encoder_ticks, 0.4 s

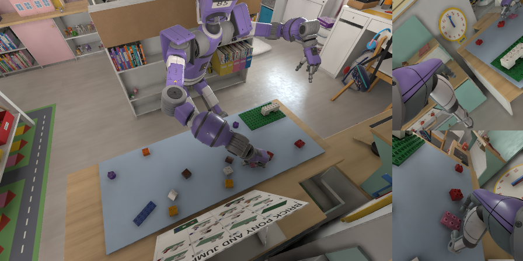R joints 116 47 -100 68 120 -45 -50, 628 -235 17, 0 0 -100, 57 82 0, 29, tips 16 16 107, 16 77 108, 6 44 74, -10 40 66. L joints 65 69 -15 115 77 -77 5, 500 311 162, 0 0 -100, -90 43 0, 71, tips 15 12 123, 15 -104 124, 6 -44 74, -10 -41 66. Torso joints 326. Base. Camera 789 -665 753, -51 38 -77, 65 76 -5
3364,2588,905,2827,3410,1537,1483,29,16,16,107,16,77,108,6,44,74,-10,40,66,2787,2835,1879,3351,2927,1175,2104,71,15,12,123,15,-104,124,6,-44,74,-10,-41,66,326,0,0,2048

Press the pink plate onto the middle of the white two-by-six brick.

3346,2578,914,2808,3415,1534,1463,29,16,16,107,16,77,108,6,44,74,-10,40,65,2787,2835,1879,3351,2928,1175,2104,71,15,12,123,15,-106,124,6,-44,74,-10,-41,66,326,0,0,2048
